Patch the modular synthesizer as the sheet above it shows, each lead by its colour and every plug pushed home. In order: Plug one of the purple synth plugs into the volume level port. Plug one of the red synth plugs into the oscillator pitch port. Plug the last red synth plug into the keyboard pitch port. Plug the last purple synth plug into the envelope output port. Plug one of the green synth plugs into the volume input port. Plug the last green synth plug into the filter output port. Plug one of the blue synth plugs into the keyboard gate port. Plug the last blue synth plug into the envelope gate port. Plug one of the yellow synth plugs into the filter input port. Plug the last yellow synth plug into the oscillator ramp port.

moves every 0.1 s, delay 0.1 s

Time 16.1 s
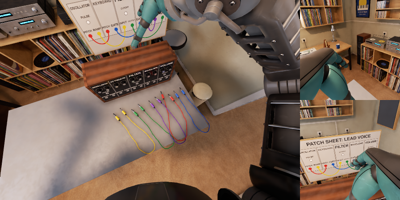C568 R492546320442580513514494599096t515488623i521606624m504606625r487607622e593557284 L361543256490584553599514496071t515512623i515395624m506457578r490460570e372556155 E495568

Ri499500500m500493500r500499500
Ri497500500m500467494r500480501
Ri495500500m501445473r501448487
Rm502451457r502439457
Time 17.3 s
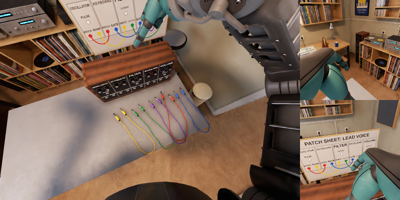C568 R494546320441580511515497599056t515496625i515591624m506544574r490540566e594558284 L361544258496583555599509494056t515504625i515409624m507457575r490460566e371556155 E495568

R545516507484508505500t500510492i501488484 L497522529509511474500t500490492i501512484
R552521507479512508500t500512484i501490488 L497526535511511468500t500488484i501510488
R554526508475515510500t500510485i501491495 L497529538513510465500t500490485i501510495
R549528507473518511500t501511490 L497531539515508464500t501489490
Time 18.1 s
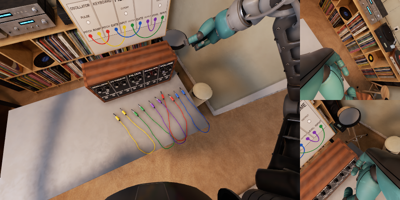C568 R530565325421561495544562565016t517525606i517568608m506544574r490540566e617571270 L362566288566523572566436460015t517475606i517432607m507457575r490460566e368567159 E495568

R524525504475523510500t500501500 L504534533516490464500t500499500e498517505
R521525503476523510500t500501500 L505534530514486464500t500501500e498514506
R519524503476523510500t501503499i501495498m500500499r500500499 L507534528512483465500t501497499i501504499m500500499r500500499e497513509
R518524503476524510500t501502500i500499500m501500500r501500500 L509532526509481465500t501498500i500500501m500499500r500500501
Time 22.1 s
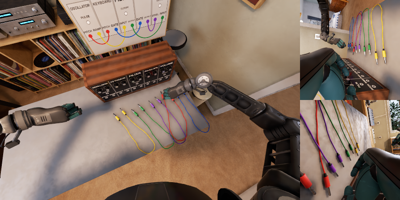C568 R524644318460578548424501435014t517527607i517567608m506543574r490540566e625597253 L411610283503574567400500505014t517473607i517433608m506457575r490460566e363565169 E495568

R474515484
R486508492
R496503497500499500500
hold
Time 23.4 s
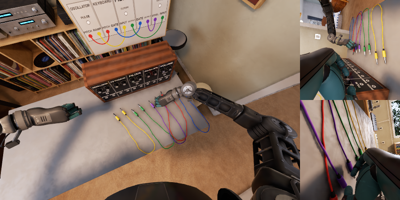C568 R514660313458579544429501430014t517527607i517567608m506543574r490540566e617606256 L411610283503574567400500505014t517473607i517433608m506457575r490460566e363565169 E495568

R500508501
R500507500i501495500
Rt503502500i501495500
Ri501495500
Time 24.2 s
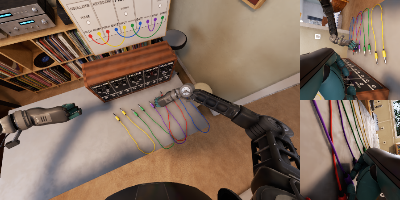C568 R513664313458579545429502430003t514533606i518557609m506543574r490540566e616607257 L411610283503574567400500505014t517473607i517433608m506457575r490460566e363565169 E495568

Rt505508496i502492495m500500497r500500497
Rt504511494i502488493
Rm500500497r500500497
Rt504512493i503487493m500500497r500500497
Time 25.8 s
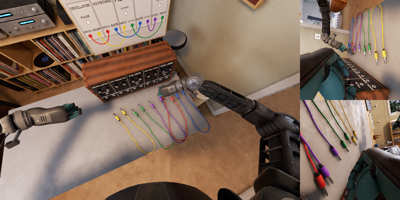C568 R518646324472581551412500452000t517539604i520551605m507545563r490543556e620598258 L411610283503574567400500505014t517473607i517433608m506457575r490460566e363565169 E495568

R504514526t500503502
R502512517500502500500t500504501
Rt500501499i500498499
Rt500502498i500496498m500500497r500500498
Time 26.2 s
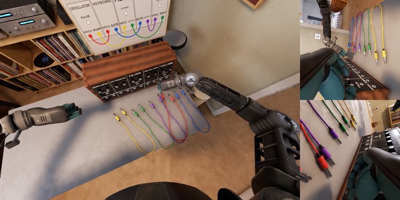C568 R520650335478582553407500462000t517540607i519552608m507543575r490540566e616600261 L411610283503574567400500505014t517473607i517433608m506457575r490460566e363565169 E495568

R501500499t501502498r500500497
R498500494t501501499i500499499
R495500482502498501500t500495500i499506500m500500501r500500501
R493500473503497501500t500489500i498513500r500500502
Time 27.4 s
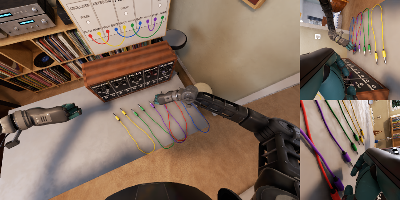C568 R515659316472578556411501455013t517527606i517567608m506543574r490540566e621603254 L411610283503574567400500505014t517473607i517433608m506457575r490460566e363565169 E495568

R497511499
R499509499i500495500
R501509499
Ri500495500
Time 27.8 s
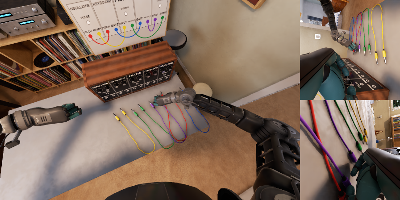C568 R514663316472578557411501455011t514529605i517566608m506543574r490540566e620605254 L411610283503574567400500505014t517473607i517433608m506457575r490460566e363565169 E495568

R503507500i501495500
Ri501495500
R504507500i501495500
Ri500495500
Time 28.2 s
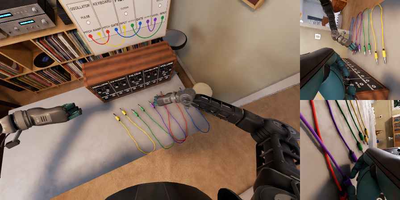C568 R514663316473578557411501455007t513529604i518560608m506543574r490540566e620605254 L411610283503574567400500505014t517473607i517433608m506457575r490460566e363565169 E495568

R502506500i500495500
R502506500i500495499
Rt504499502i500499499
Rt505504501i501496497m500500499r500500498
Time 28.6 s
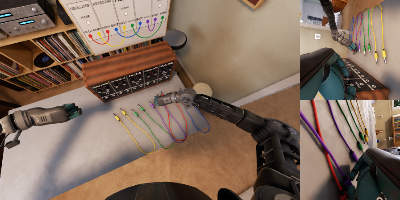C568 R515663316473578557411502455005t513529604i519554608m506543574r490540566e620605254 L411610283503574567400500505014t517473607i517433608m506457575r490460566e363565169 E495568

Rt505508499i501492495m500500497r500500497
Rt505509498i502489494r500500497
Ri503487493m500500497r500500497
R499505498t504507496i503488492m500500497r500500497
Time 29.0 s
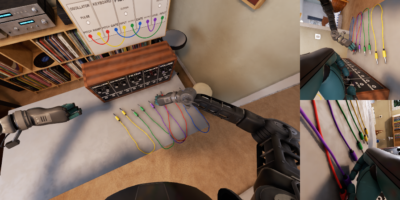C568 R515663317473578557411501455002t514533606i518556608m506543571r490540564e620605253 L411610283504574567400500505014t517473607i517433608m506457575r490460566e363565169 E495568

R499502498i502487492m500500497r500500497
R498500495m500500497r500500497
R496500491
R495502489t501507495i501487491m500500497r500501497
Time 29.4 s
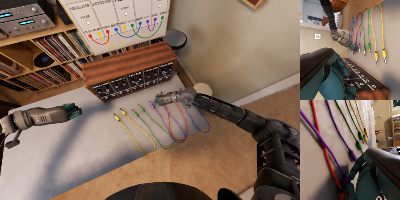C568 R515662316473578556411501455001t516533606i520556609m506543568r490540560e620605253 L411610283503574567400500505014t517473607i517433608m506457575r490460566e363565169 E495568

R496504489
R497504491t501503498i500493496m500500499r500500499
R498504494t501500500i501500500m500500502r500499502
Rt501497500i501502500
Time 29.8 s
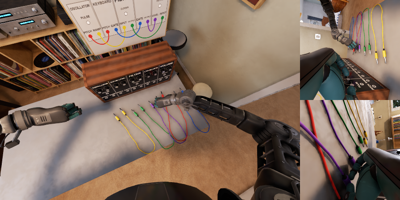C568 R513662313472578557411501455001t515533607i520556609m506543565r490541557e621605252 L411610283504574567400500505014t517473607i517433608m506457575r490460566e363565169 E495568

Rt501495500i500504500
Rt501493500i500509500m500500502r500500502
Ri498507499m500500504r500500504
Rt501499500i498504499m500500505r500500505
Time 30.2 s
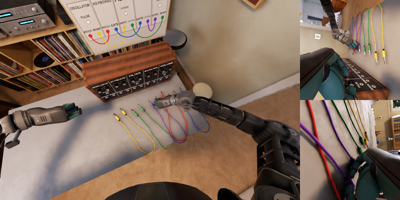C568 R513664312472578556411501455009t516528607i520561609m506543567r490540560e620606253 L411610283503574567400500505014t517473607i517433608m506457575r490460566e363565169 E495568

R500500500t501501500i498500499m500500505r500500504
Rr500500503
R500501501t501501500
R500502501
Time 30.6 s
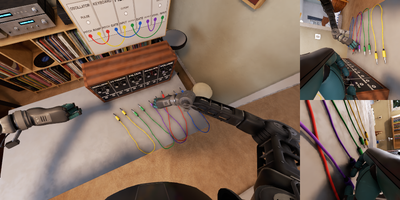C568 R513663312472578556411501455012t517527607i518565608m506543573r490540565e620606253 L411610283503574567400500505014t517473607i517433608m506457575r490460566e363565169 E495568

R500503501
R501504500t500505500i500495500m500500501
R501504500
Rt501504500i501495500
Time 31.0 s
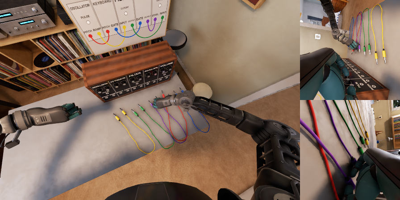C568 R513664312472578556411501455009t517529607i518563608m506543574r490540566e620606253 L411610283503574567400500505014t517473607i517433608m506457575r490460566e363565169 E495568

Ri501495500
Rt500502500
Rt500499499i500499499
Rt501504497i501495497m500500498r500500498
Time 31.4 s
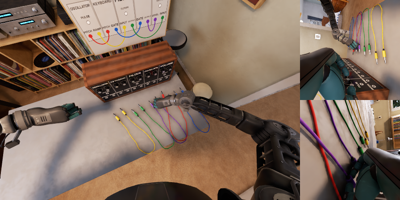C568 R513664312472578556411500455004t517533607i518559608m506543574r490540566e620606252 L411610283503574567400500505014t517473607i517433608m506457575r490460566e363565169 E495568

R501502500t501508495i501491495m500500497r500500497
Rt502510495i502490495m500500497r500500497
Rt501510496i502489495m500500497r500500497
Rm500500497r500500497
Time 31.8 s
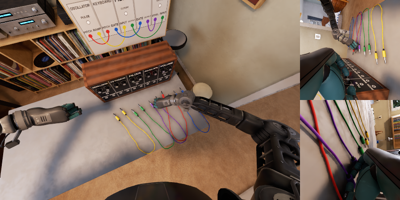C568 R513664312472578556411500455002t518534605i518559607m506543572r490540563e620606252 L411610283503574567400500505014t517473607i517433608m506457575r490460566e363565169 E495568

Rm500500497r500500497
Rm500500497r500501497
hold
Rm500500497r500501498
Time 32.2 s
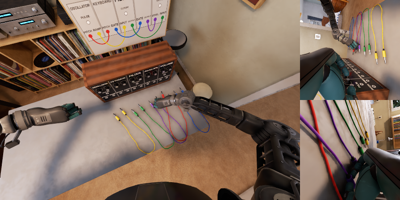C568 R513664312472578556411500455002t518534606i518559607m506543567r490541559e620606252 L411610283503574567400500505014t517473607i517433608m506457575r490460566e363565169 E495568

R500497500
R500488499m500501497r500501498
R499475500t500508496i502490495e504489504
R499465500499500500500t500505498i501494497r500501499e505485505
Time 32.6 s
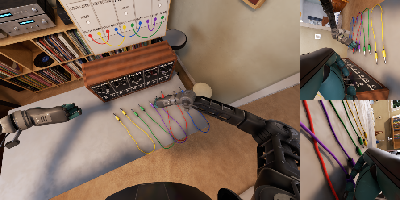C568 R513661312472578556411501455003t518534606i518558608m506544564r490542557e621605253 L411610283503574567400500505014t517473607i517433608m506457575r490460566e363565169 E495568

R500462504499501500500t500504498i501495497m500501499r500501499
R504462511499503500500
R509472523498504499500
R515486537497504499500
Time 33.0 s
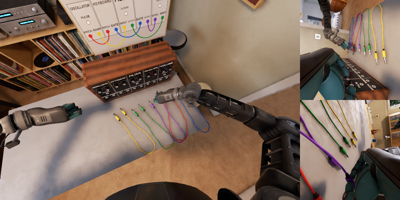C568 R514645315474579556409500458003t518534606i518558608m506545563r490543555e623599255 L411610283503574567400500505014t517473607i517433608m506457575r490460566e363565169 E495568

R516501542497504499500
R514510537498503499500
R509517529
R506520523
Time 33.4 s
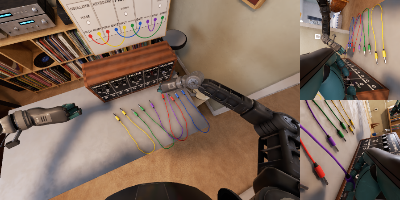C568 R520647331478581554407500462003t518534606i518558608m506545563r490543555e619599259 L411610283503574567400500505014t517473607i517433608m506457575r490460566e363565169 E495568

R503517515
R501509507
hold
hold
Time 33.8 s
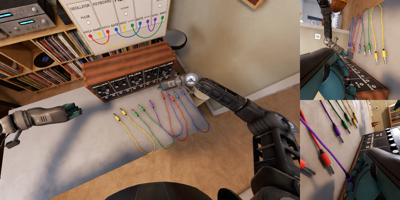C568 R521652336478581554407500462003t518534606i518558608m506545563r490543555e616602261 L411610283503574567400500505014t517473607i517433608m506457575r490460566e363565169 E495568

hold
R500500502501501500500
R500501504502501501500
R499501505
R498500505501500500500
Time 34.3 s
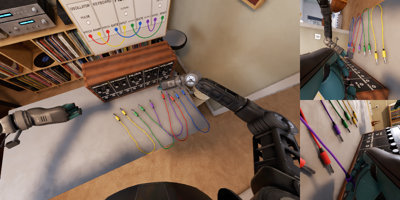C568 R521652337478580556407500463003t518534606i518558608m506545563r490543555e616602260 L411610283503574567400500505014t517473607i517433608m506457575r490460566e363565169 E495568

R498499505
R498500504t499503499
R498500505
R498499506
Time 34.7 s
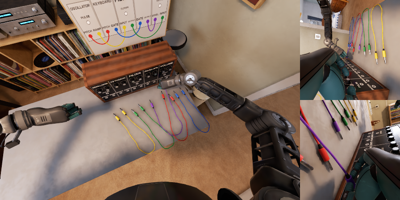C568 R521652339478580556407500463003t518534606i518558608m506545563r490543555e615603262 L411610283503574567400500505014t517473607i517433608m506457575r490460566e363565169 E495568

R498499507
R498499506
R498499505t500504498i501494497
Rt500505497i502493496
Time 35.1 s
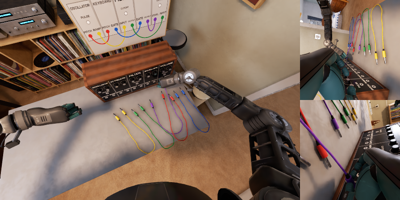C568 R520652341478580556407501463003t517533606i518558607m506545563r490543555e613603263 L411610283503574567400500505014t517473607i517433608m506457575r490460566e363565169 E495568

Rt500507497i502492496
Rt500508496i502491495
Rt500509496i501490495
Rt500507497i501492496
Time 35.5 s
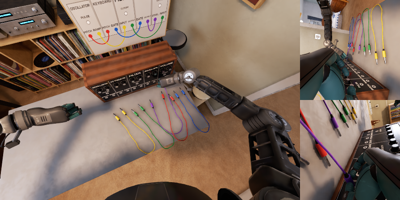C568 R520652342478580556407501463003t518533606i520558607m506545563r490543555e612603263 L411610283503574567400500505014t517473607i517433608m506457575r490460566e363565169 E495568

R499500500500501500500t500503499i500497499
R499501500500502500500t500499500i500501500
R500501499t500496501i500504500
R502501498i500504500
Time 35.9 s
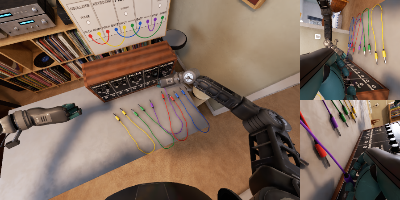C568 R520652342479580556407501464004t518533606i519558608m506545563r490543555e613603263 L411610283503574567400500505014t517473607i517433608m506457575r490460566e363565169 E495568

R505501490t500497500
R507501483t500506499i499496500m500498512r500497511
R506501485t500506499
R502500493i499495500m500500509
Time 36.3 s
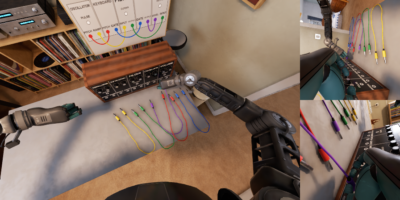C568 R521653338479580557406501465007t518531607i519561608m506544566r490542558e616602261 L411610283504574567400500505014t517473607i517433608m506457575r490460566e363565169 E495568

R500499498i500495500
R499500499t500501500i501495500
Rt500502500i501495500
R499500501t500499500i500499500
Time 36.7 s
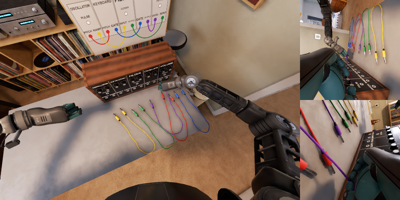C568 R522653336479580557406501465000t518535606i519555608m506543574r490540566e617602259 L411610283503574567400500505014t517473607i517433608m506457575r490460566e363565169 E495568

R498499505t500503498i500497497m500500498r500500499
R496497510t500507496i501494495m500500497r500500497
R495496515500500500500t501510495i502490494m500500497
R494496518i502490495m500500497r500500497
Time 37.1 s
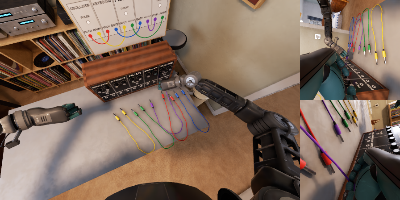C568 R521652337479580556407501464000t518535606i519554608m506544573r490540565e616602261 L411610283503574567400500505014t517473607i517433608m506457575r490460566e363565169 E495568

R494495518m500500497r500500497
R494494519m500500497r500500497
R496494515m500500497r500500497
R498494512
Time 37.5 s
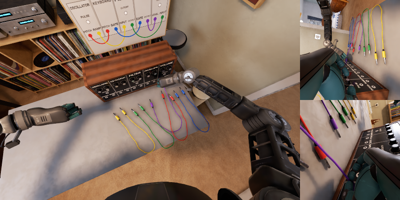C568 R519652342479581555407500464000t520535606i520554607m506544569r490540561e612603264 L411610283503574567400500505014t517473607i517433608m506457575r490460566e363565169 E495568

R499497508m500500497r500501497
R501499502
R501500500m500500497r500501498
R501501498i501491495r500501499
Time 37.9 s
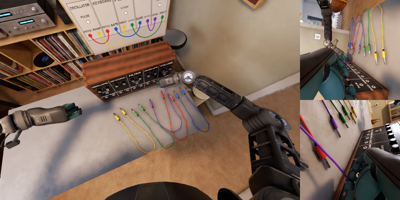C568 R519652341479580556407501464000t520535606i520554608m506544565r490541557e613603263 L411610283503574567400500505014t517473607i517433608m506457575r490460566e363565169 E495568

R502501498t498506497i500496496m500500501r500500501
R502500499t499498500i499505499m500500506r500499505
R502500500t499492501i497512500m500501508r500499507
Rt500490502i498513500m500500506r500500507
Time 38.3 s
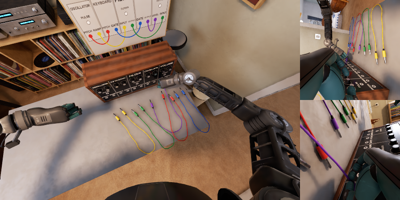C568 R520653341479580556406501465000t518536606i519555607m506544566r490541559e613603262 L411610283503574567400500505014t517473607i517433608m506457575r490460566e363565169 E495568

R501500500m500500505r500500505
Rt500498499i499503500
hold
hold
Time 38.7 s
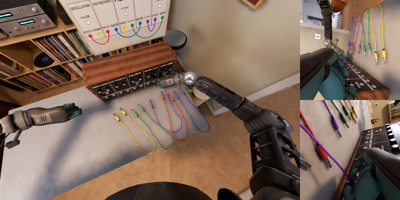C568 R520652341479580556406501465014t518527607i517567607m506544574r490541566e614603262 L411610283503574567400500505014t517473607i517433608m506457575r490460566e363565169 E495568

R502489493
R505480485500501500500e515486494
R505482473502506500500
R503491464503510501500
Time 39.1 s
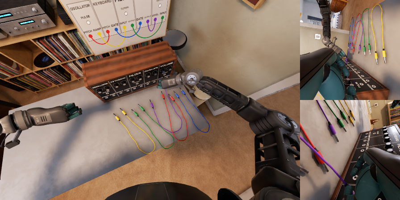C568 R522647337480580557406501466014t518527606i517567608m506544574r490541566e617600261 L411610283504574567400500505014t517473607i517433608m506457575r490460566e363565169 E495568

R500503460502507502500
R501510467
R501509481
R500504494500500500500
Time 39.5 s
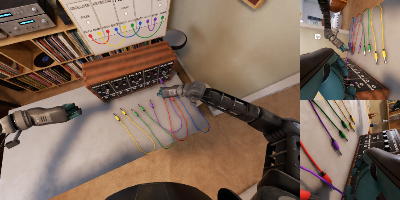C568 R522648322484578561403500474014t518527606i517567608m506544574r490541566e625597252 L411610283504574567400500505014t517473607i517433608m506457575r490460566e363565169 E495568

hold
hold
R494503500
R488507501t500503499i501497499m500500499r500500499
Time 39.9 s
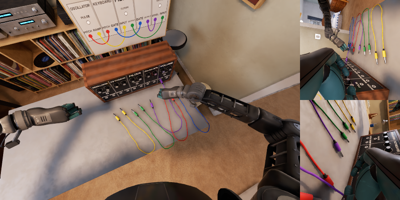C568 R522649321484578561403500474014t518527606i517567608m506544574r490541566e626598252 L411610283503574567400500505014t517473607i517433608m506457575r490460566e363565169 E495568

R490514501t500501500i500499500m499500500r500499500
R496521501t500504499i501496499m500500499r500500499
R500524500t500499500i500500501m500500501r500500501
R501522501501500500500t500501500i500499500m500500501r500500499
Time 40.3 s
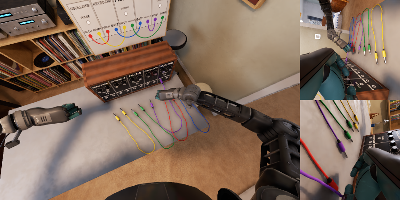C568 R519656322484578560403500474010t518530606i518564607m506544574r490540566e623601253 L411610283503574567400500505014t517473607i517433608m506457575r490460566e363565169 E495568

R504515501r500499500
R508509502t500499501i500501500r500499500
R508509502r500500501
R504511501t500504500i500495500
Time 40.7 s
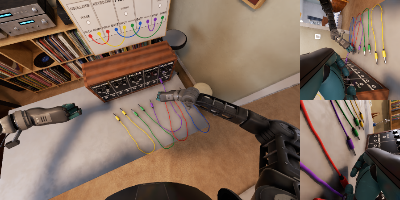C568 R521662323484577561403500474010t517529606i518565608m506544575r490539566e622603252 L411610283503574567400500505014t517473607i517433608m506457575r490460566e363565169 E495568

R501509500t500505500i500495500e499500501
R500505500i500495500e500498502
Rt501502500i501495500
hold
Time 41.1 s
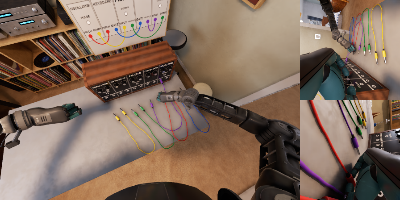C568 R521664323484577561403500474004t517533606i518561607m506544575r490540567e622603252 L411610283503574567400500505014t517473607i517433608m506457575r490460566e363565169 E495568

Rt500499499i500498499r500500499
Rt501505497i501494497m500500497r500500498
Rt502510495i502490495r500500497
R501501499t502511495i502489495m500500497r500500497
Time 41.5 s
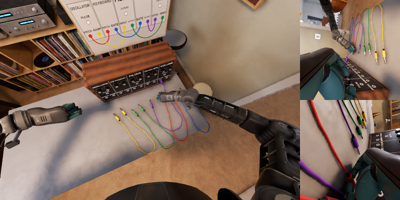C568 R521664323484577561403500474003t517534606i518559607m506544573r490540565e622603252 L411610283503574567400500505014t517473607i517433608m506457575r490460566e363565169 E495568

Rm500500497r500500497
Rm500500497r500500497
Rt501511494i502488494m500500497r500500497
Rm500500497r500500497
R500500499
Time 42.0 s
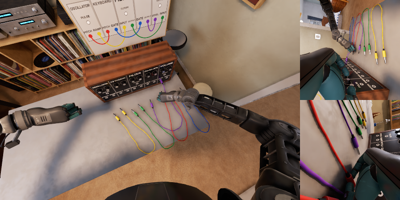C568 R521664323484577561403500474002t517534606i518559608m506544569r490540561e622603252 L411610283503574567400500505014t517473607i517433608m506457575r490460566e363565169 E495568

R496493498m500500497r500501497
R493484498
R493472499t501509496i502491496m500500497
R496464499500499500500t501505497i501494497m500501498r500501499
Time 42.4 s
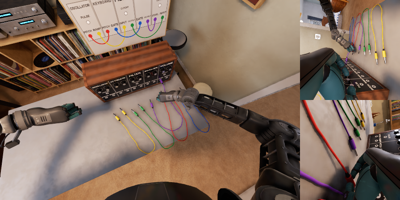C568 R520661322484578561403500474003t517534606i518558608m506544565r490541557e622603253 L411610283503574567400500505014t517473607i517433608m506457575r490460566e363565169 E495568

R493461498500498500500
R485464496500498500500m500501499r500502499
R469477491499498500500
R456491487499498500500e475511521
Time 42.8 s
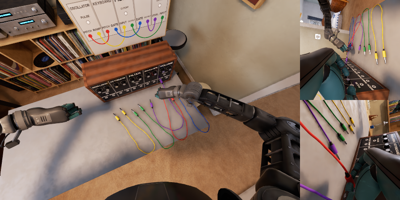C568 R516646321483578561404500472003t518534606i518558608m506545563r490542556e622600255 L411610283504574567400500505014t517473607i517433608m506457575r490460566e363565169 E495568

R450498485499498500500e469515523
R450499485499498499500e465517522
R450500485e462518520
R449500485499498500500e460517518
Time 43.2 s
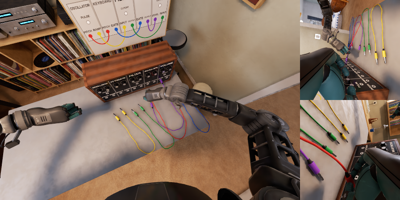C568 R497644315481579559405500469003t518533606i518558608m506545562r490543555e610605264 L411610283503574567400500505014t517473607i517433608m506457575r490460566e363565169 E495568

R450501485499498500500e459515516
R451500485500498499500e457513515
R450500485500498500500e455511513
R450500485499498500500e454509511
